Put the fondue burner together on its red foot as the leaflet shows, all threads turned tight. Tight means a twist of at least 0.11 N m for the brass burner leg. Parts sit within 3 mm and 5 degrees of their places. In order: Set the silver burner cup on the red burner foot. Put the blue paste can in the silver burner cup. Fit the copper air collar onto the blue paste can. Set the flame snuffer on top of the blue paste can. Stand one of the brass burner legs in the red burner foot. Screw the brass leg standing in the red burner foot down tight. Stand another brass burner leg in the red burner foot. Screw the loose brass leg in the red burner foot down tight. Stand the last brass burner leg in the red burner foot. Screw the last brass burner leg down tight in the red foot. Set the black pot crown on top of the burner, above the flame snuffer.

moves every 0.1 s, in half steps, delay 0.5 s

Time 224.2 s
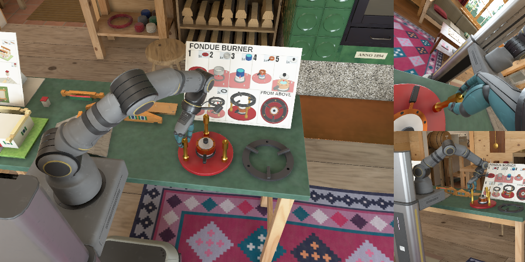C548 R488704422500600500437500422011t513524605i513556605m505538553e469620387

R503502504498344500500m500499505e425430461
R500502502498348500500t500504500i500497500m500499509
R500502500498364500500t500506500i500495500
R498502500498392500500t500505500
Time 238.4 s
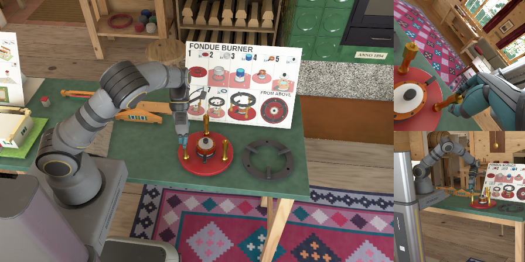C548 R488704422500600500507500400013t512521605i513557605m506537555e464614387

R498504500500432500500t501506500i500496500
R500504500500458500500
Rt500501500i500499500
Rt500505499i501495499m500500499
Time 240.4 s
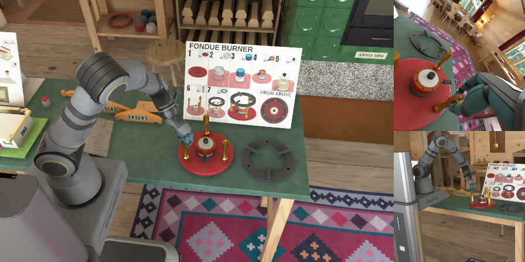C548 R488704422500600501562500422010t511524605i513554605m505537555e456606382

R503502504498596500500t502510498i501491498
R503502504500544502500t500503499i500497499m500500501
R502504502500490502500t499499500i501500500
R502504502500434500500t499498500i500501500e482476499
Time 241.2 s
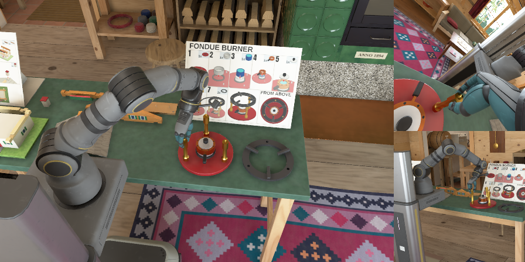C548 R488704422500600500449500414009t513524605i513555605m505537553e468619388

R502502502500358500500t500499500m500499503
R502502502500358500500m500500505e429434461
R502502502498362500500t500504500i499497500m500500508
R500502502498378500500t501503499i500497499m500500506
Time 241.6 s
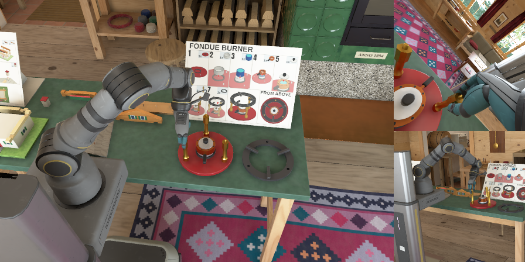C548 R488704422500600500497500400012t513522605i513557606m505537554e465616388

R498504500498404500500t501507498i501493498m500500502
R500504500500456500500t500511497i501491497m500500497
R502504500500512500500t500512497i501489497m500500497
R504502501502568500500t499511497m500500497e529522523
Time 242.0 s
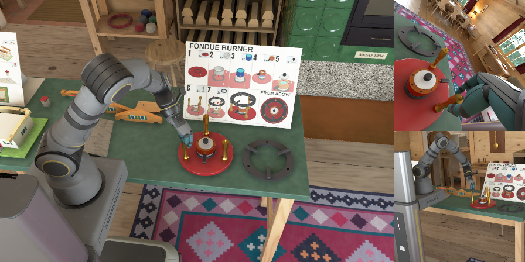C548 R489704422500600501566501425013t512521605i513557606m505537558e457607384

R504502501500606500500m500500497
R502502500500628500500
R500504500498638502500m500500497
R500504500498640502500
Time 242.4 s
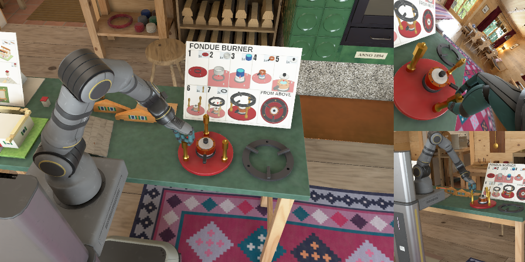C548 R488704422500600500593500463008t515525604i513554605m505537560e449601379

R498504502498642502500e544550530
R498502502498640500500m500500498
R498502502498638500500
R500502502498622500500
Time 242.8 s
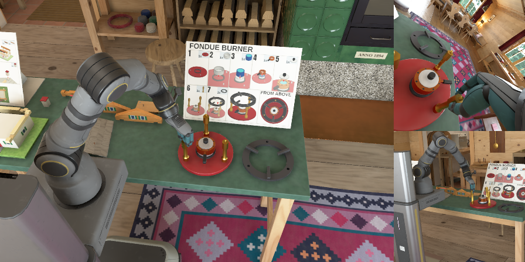C548 R489704422500600501562500422008t513524604i513553605m505537557e456606382

R501502504500596502500t500508498i501493498m500501499
R501502504500544502500t500503499i500498499m500501500
R501504504500488502500t500499500i500501500m500500501
R503504504500432500500t499499500i500501500
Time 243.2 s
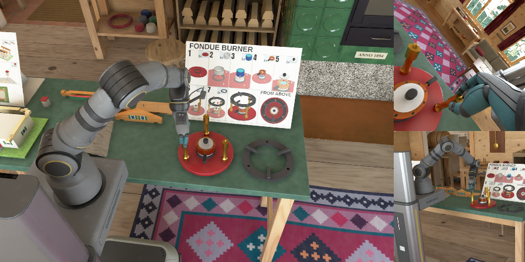C548 R488704422500600500492501400008t513525604i513554605m505537554e464614387

R503504504502394500500t499498500i500501500e469462500
R505502503502370500500t499499500
R504502501500362500500
R504502501500358500500
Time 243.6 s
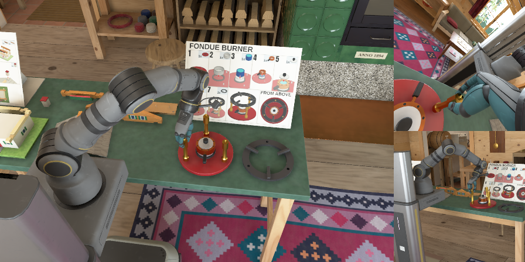C548 R488704422500600500448500415010t514524604i513555605m505538553e468619388

R502502502500358500500e437436469
R502502502500358500500
R500502502500362498500t500503500i500499500m500499508
R500502502498376498500t500505500i500496500
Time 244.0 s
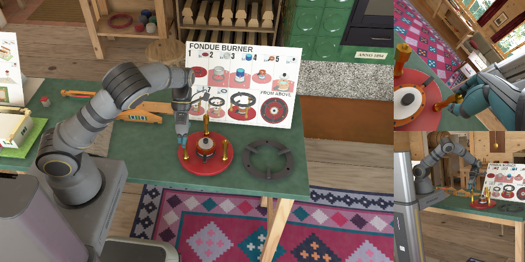C548 R488704422500600501497501400012t513522604i513556605m505537554e465616388

R498504500498402500500t499500500
R500504500498458500500t499501500i500498500e465478488
R502504500500512500500t499505499i500497499
R502504502500554500500t500511497i501493497m500500498
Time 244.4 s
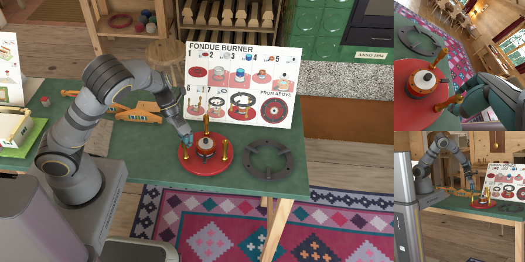C548 R489704422500600501566501425012t513522604i513556605m505537554e458608383

R502504502500570500500t500510497i501493498m500500497
R502502502500558500500t501506498i500497499
R502502502t502505499m500500497
hold
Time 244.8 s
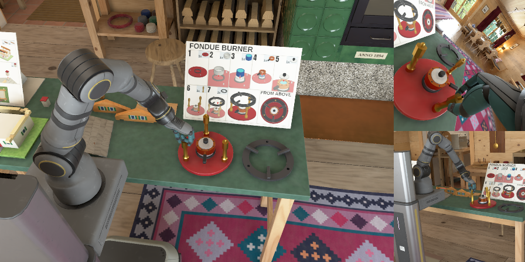C548 R488704422500600500593500462010t513523605i513555605m505536562e449601379

Rt502506499i501496499m500500497
Ri501495499
Rm500501498
hold
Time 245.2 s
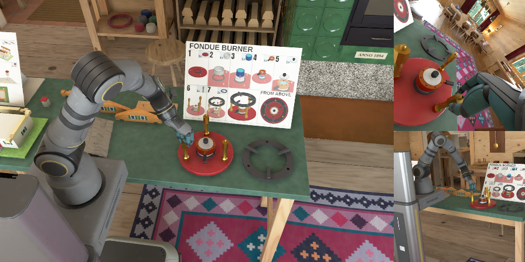C548 R488704422500600500577500436009t512524604i513554605m505536559e454604381

Rt502507499i501494499m500501499
Rm500500499
Rt502508498m500500499
Ri500493498m500500499
hold
R502504502500502502500t502511497i501490497
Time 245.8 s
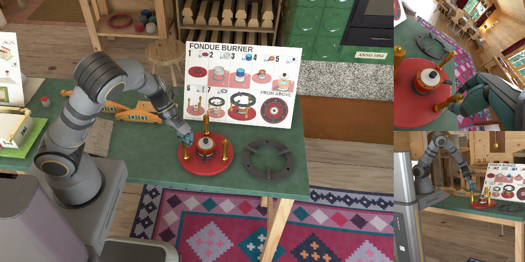C548 R488704422500600500574500433009t513524605i513554605m506537555e455605382

R502504502500514502500t503517494i503484494
R502502502500530500500t503522492i504480492
R504502501500550500500t503523492i503479492m500501499
R504502501500568500500t503523491e524522520
R504502499500578500500i503478491
R502502500500584500500t504524490
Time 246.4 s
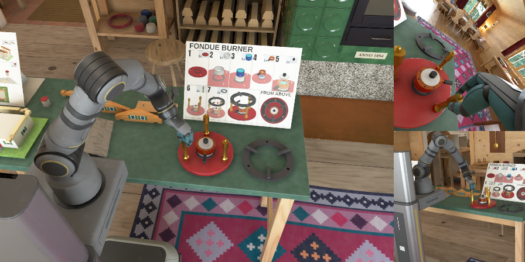C548 R488704422500600500574500433009t513524604i513554605m506537554e455605382

R502502500500586500500t504525490
R504502499500588500500t506528488i503475488
R504502499500586502500t508530486i502473486
R504502499498584502500i503473487
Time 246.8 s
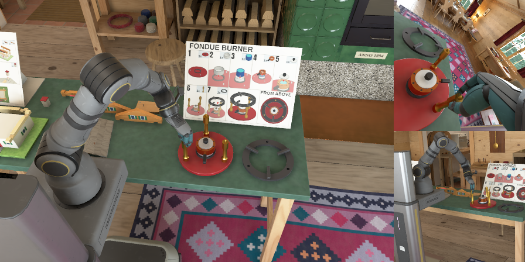C548 R488704422500600500558500419008t513525604i513553605m506538553e458607384

R502502500498576502500t511530486i504474487
R500502500500562500500t512530486
R502502502500542500500
Rt514530486i504475488
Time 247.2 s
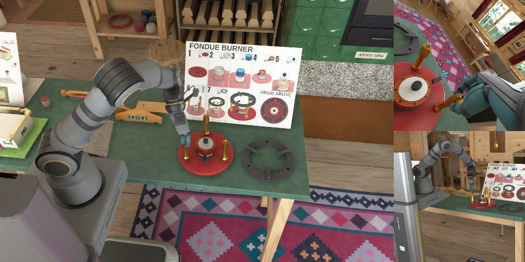C548 R488704422501600500517500402007t510526604i515553605m506538553e463613387

hold
Rt516531486
hold
hold
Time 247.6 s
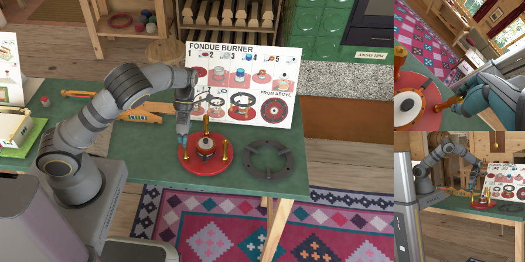C548 R489704422500600500477500403007t507525604i514552605m506538553e466617388

Rt517531485
hold
hold
R500502502500496500500t510517495i501487495
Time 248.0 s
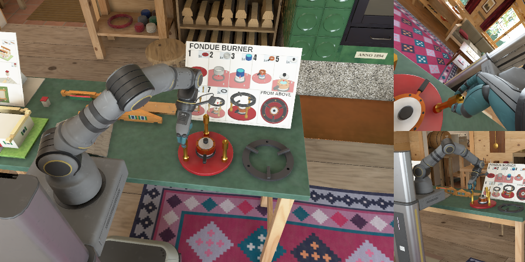C548 R489704422500600500467500406007t507526604i514552605m506538553e467618388

R500502502500492500500t499500500i500499500
R500502502500490500500t500499500i500501500
R502502502500488500500t500499500i500502500
Rt501499500i500502500
Rt500498500i500502500
R502504502502496502500t503493500i499506500m500499503
Rt504495500m500498506
Rt505497500i499503500m500498506
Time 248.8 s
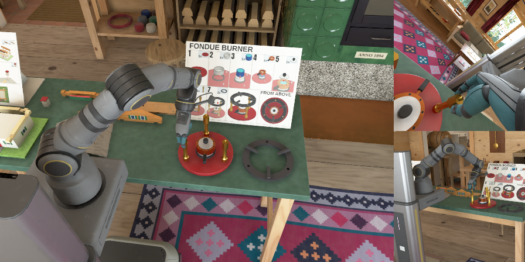C548 R488704421500600500470500404010t506523604i514554605m506538553e466617388

R504502501500498500500m500500505
Rt502501500m500500504
hold
Rt501501500
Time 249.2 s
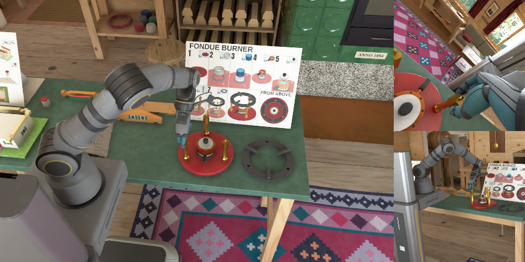C548 R488704422500600500474500404016t508519604i514558605m506537555e466617388

hold
R502500502
R502482502499500496500e484480493
R509460502500500490500t501498500i500502500e473468489
R535440500500498480500
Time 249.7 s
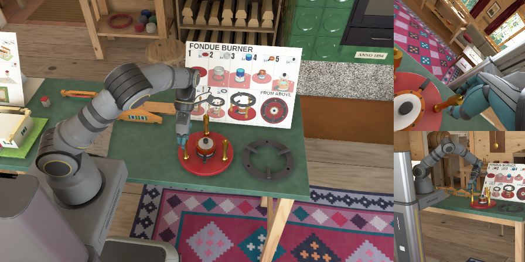C548 R489704422500600500475500403017t512518604i513560605m506536562e466617388

R563434498501496471500t500496500i500503500
R599454495500494469500t500496500i500503500
R623482495500494467500i500503500
R641506491498494470500t500496500i500504500
R646520488498494470500
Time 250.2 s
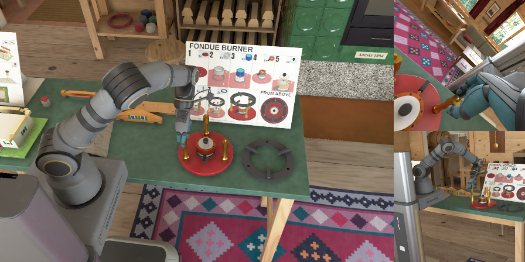C548 R489701422503600500475501403018t513518604i513561605m506536562e465616387

R648530484500494469500t500495500i500505500
R646538478500494469500t500498500i500502500
R640548467500494467500t500494500i500506500
R635558458500494465500t500498500i500502500
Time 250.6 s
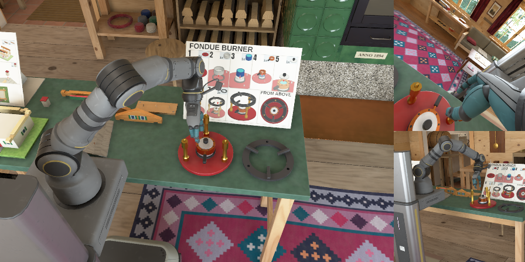C548 R503693421518598501478505403024t513514604i513565605m506536562e463613387

R623570450500494467500t500494500i500506500
R610578446500494469500t500498500i500502500e526542487
R593578452501494473500t500494500i500505500
R576574461501496475500
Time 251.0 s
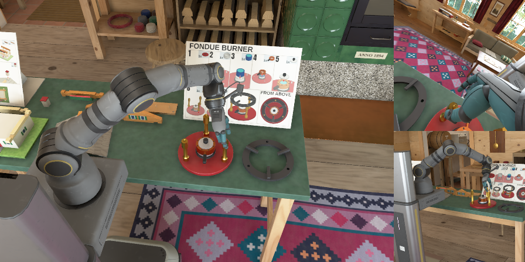C548 R526697418533594501481508402030t513510604i513569605m506536562e468620389

R554564475502496479500i500503500
R538552487501496484500
R524534495
hold
